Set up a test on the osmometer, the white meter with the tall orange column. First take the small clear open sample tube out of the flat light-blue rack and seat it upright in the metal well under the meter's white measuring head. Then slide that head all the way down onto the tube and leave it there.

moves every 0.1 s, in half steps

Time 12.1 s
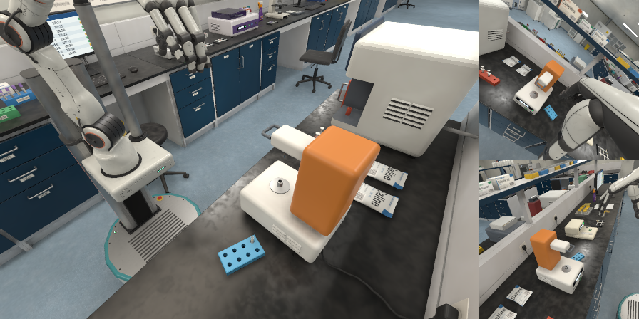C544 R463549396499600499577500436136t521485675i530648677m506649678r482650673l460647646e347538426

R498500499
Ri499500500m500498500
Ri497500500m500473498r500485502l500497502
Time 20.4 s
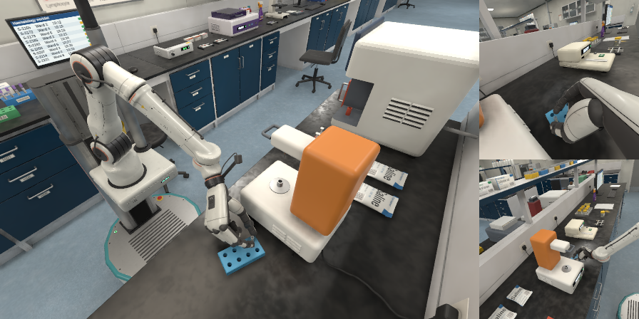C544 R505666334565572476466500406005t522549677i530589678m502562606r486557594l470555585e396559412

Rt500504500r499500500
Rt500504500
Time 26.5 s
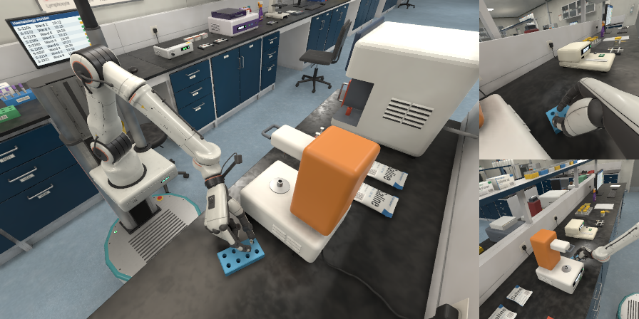C544 R505666334565572476466500406000t522563675i522602678m506562594r485559584l469558576e396559412

Rt499497502i499497500
Ri499496500
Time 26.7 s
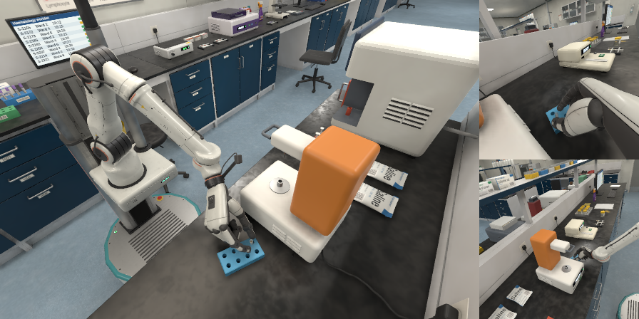C544 R505666334565572476466500406002t521559677i522604678m506560603r485557593l469556584e396559412

Ri499495500l501500501
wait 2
Ri500494500l501500500
hold
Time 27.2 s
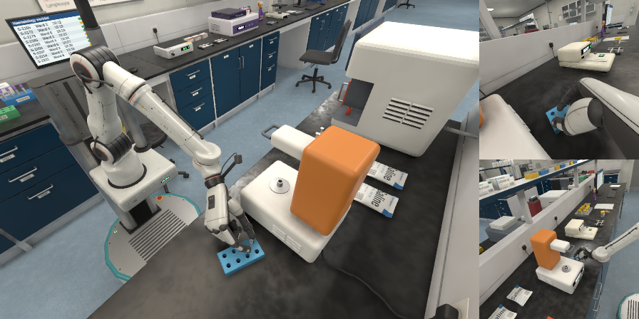C544 R505666334565572476466500406001t521560677i522603679m506560603r485557594l469556585e396559412

Ri500493500
Ri499493500
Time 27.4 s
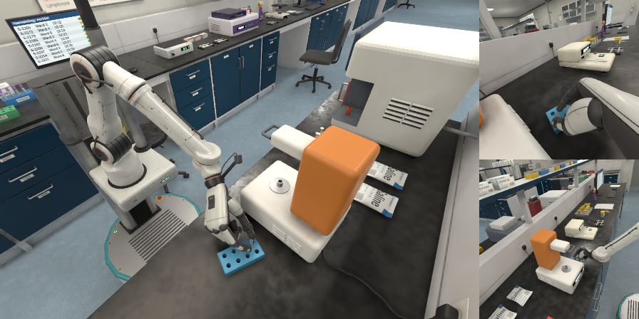C544 R505666334565572476466500406000t521560677i522601679m506561604r485557594l469556585e396559412

Ri499493499
Ri499492499
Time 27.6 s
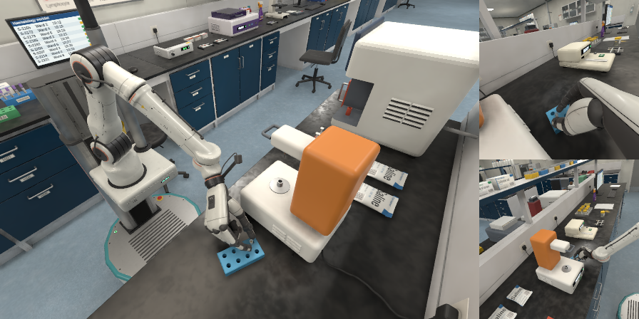C544 R505666334565572476466500406000t521560677i522599679m507561604r485557594l469556585e396559412

Ri500492499m499501502
hold
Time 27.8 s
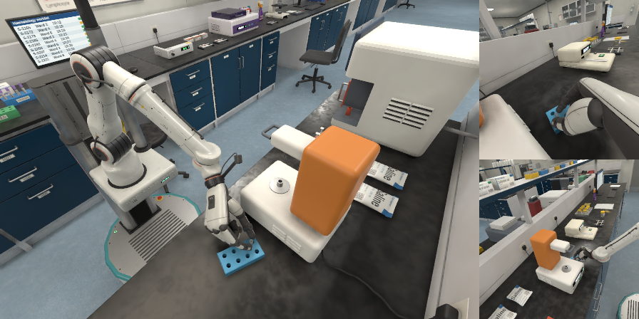C544 R505666334565572476466500406000t521559677i523596679m506560604r485557594l469556585e396559412

Ri500494500
Ri500495500m499501501
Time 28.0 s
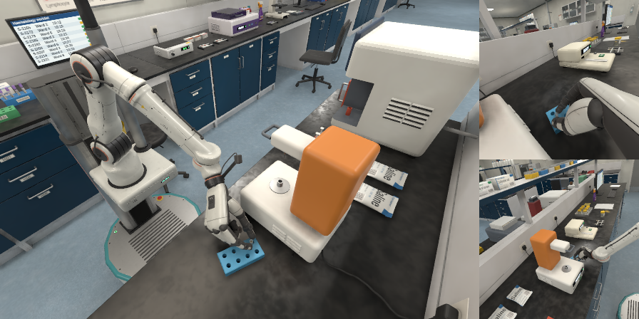C544 R505666334565572476466500406000t521560677i523595679m506560604r485557594l469556585e396559412

Ri501494500m498501501
Ri501493499
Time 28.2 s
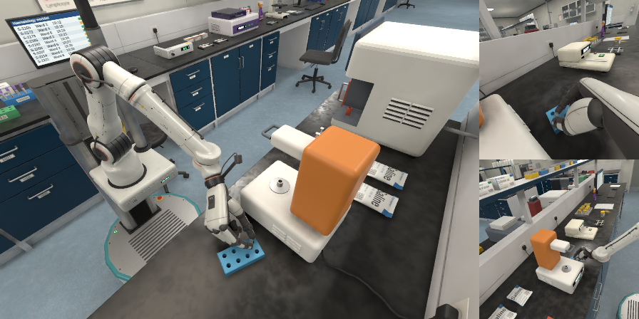C544 R505666334565572476466500406000t521560677i525593679m505560604r485557594l469556585e396559412

Ri501492499m498501501
Ri501493499
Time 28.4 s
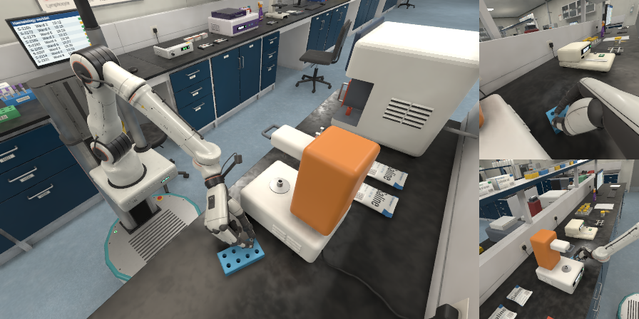C544 R505666334565572476466500406000t521559677i526589679m504560604r485557594l469556585e396559412

Ri500494500m500501501
Rt500502499i498499499m501501501
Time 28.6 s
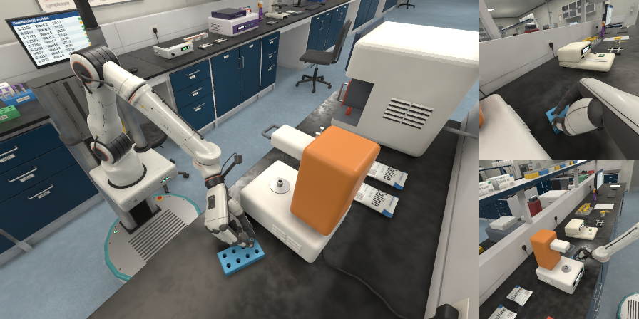C544 R505666334565572476466500406000t521559677i526587679m504561604r485557594l469556585e396559412

Rt501506498i498496498m502501498r501500497l501500498
Rm502500496r501500496l501500496
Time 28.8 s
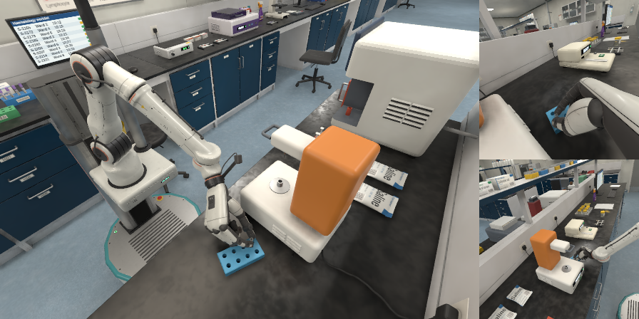C544 R505666334565572476466500406000t521560677i525587678m506561603r486557592l470556583e396559412

R497496501i499496499m502500495r500500496
R497488501m501500495r500500496l501501496
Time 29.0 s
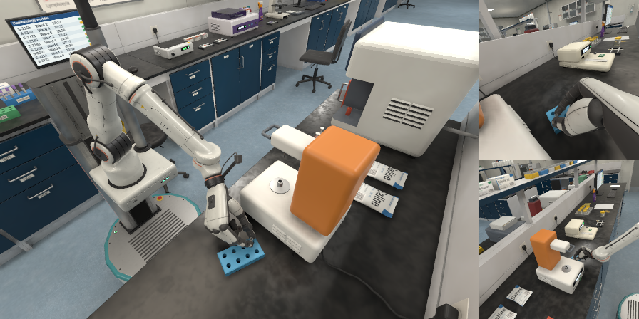C544 R505666334565572476466500406000t521560677i524587678m507561600r486557590l470556581e396559412

R498474499i499496499m501500496r500500496l501501497
R498458499m501500496r500501496l500501497
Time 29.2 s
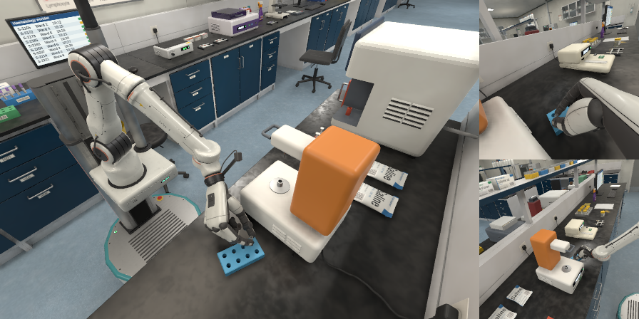C544 R505662334565572476466500406000t521560677i523587678m508562598r486557587l470557579e394558412

R497444501m501501497r500501497l500501497
R497424501500502500500m500501498
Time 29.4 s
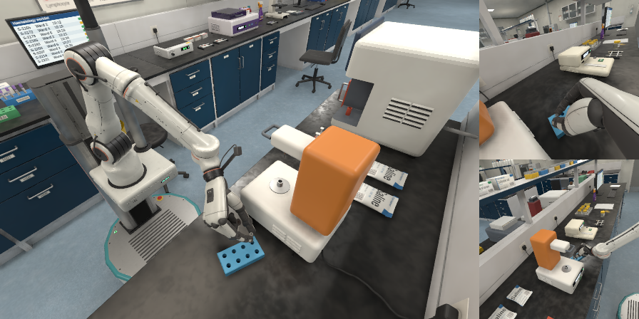C544 R505656334565572476465500406000t521560677i523587678m508562595r486558585l470558577e391557414

R499406502m500501498r499502498
R500396509500504500500
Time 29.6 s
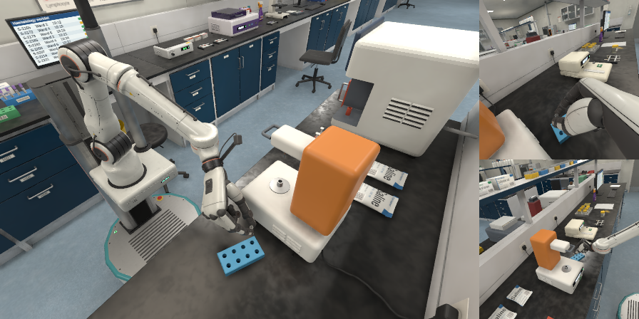C544 R505645334565572475464500407000t521560677i523587678m508563595r486559584l470558576e387556415

R506400520500504500500
R515418547500504500500
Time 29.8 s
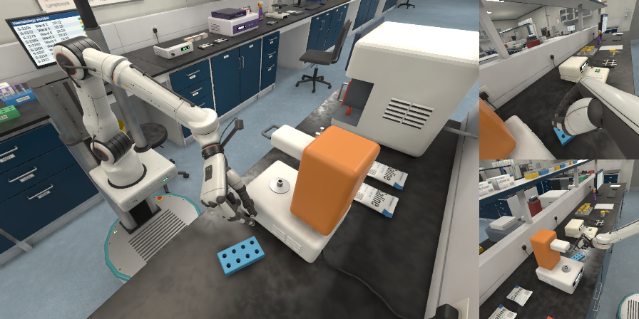C544 R506635337565572474463500407000t521560677i523587678m508563594r485559584l469558576e383555417

R524440571500506500500t500505498i500496499m501500500
R533468590500508500500
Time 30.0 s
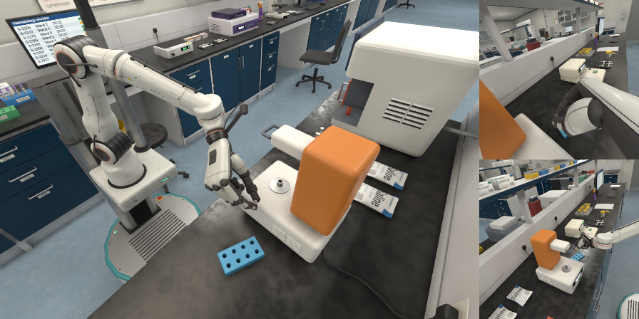C544 R509629346564572472460500408000t520560676i523587678m509563594r485559584l469558576e382555419

R536488598500508500500
R537500601500506500500
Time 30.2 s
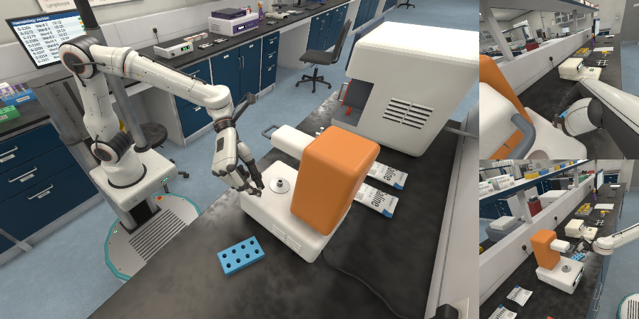C544 R513628356563572470457500410000t520560676i523587678m509563594r485559584l469558576e385555420

R537500601501506498500
R534502591503504499500
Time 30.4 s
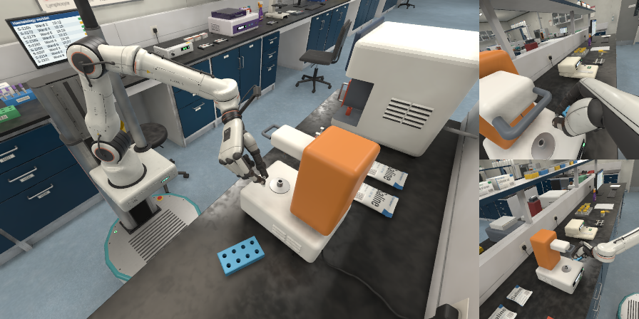C544 R517628367562572468455500411000t520560676i523587678m509563594r485559584l469558576e389556422

R530502578502504501500
R520502556
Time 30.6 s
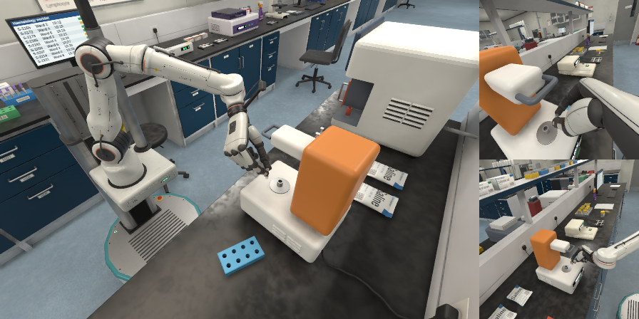C544 R520629375561572467453500412000t520560676i523587678m509563594r485559584l469558576e393557424

R512502532t500504499
R503500512501500498500
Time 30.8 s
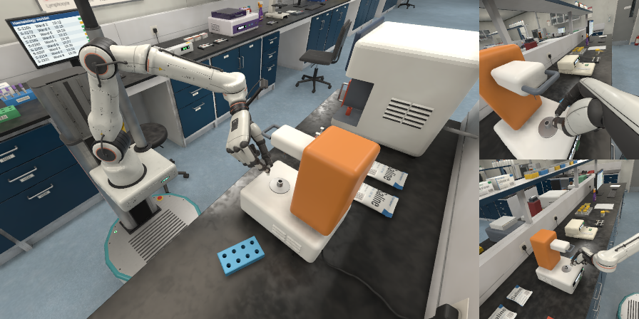C544 R522629378561572467453500412000t519560676i523587678m509563594r485559584l469558576e395558425

hold
hold
hold
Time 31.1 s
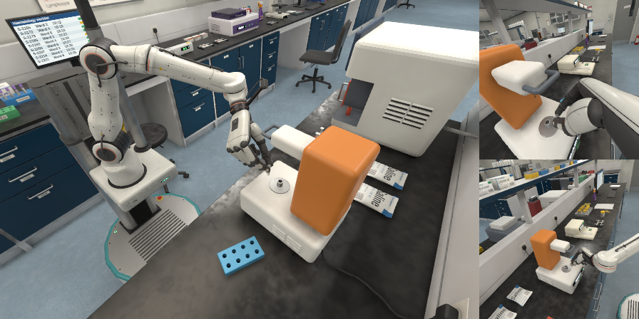C544 R522629378561572467453500412000t519560676i523587678m509563594r485559584l469558576e395558425

hold
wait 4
R502498496
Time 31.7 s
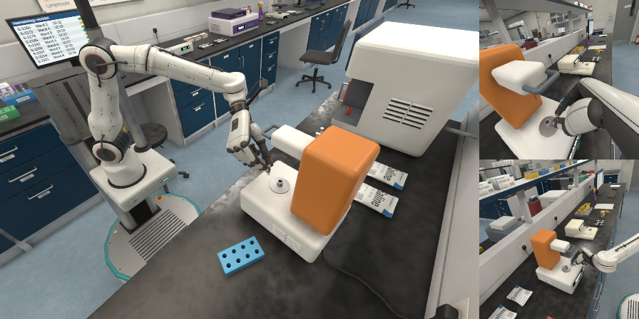C544 R522629378561572468453500412000t519560676i523587678m509563594r485559584l469558576e395558425

R508498493
R519500489
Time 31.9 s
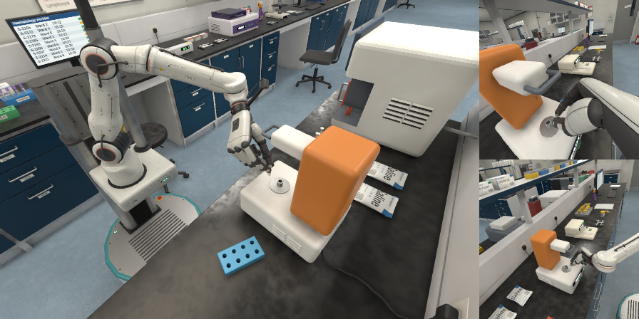C544 R523629377561572468453500412000t519560676i523587678m509563594r485559584l469558576e396558425

R526500483
R529502480
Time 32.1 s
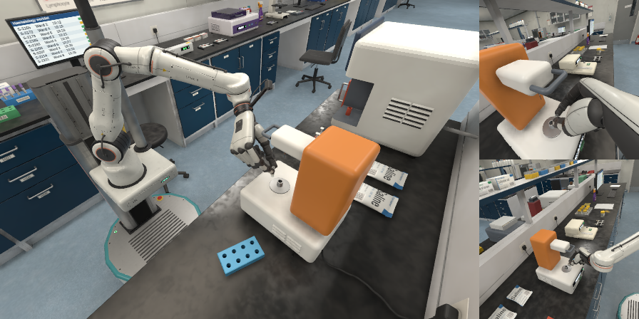C544 R526629375561572468453500412000t519560676i523587678m509563594r485559584l469558576e399559424

R526500481
R519500487
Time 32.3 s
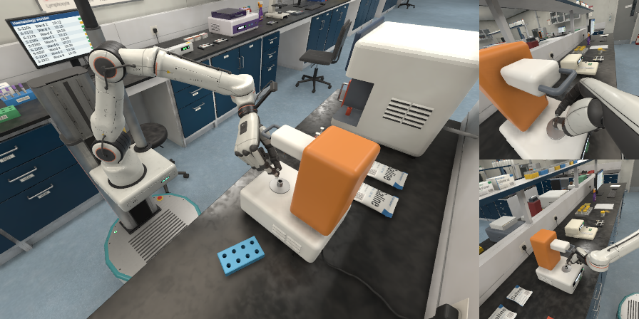C544 R529629373561572468453500412000t519560676i523587678m509563594r485559584l469558576e402561424

R511498490
hold
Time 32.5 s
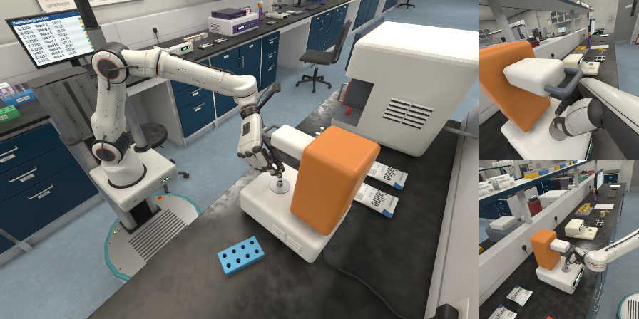C544 R531630372561572468453500412000t519560676i523587678m509563594r485559584l469558576e403561424

hold
hold
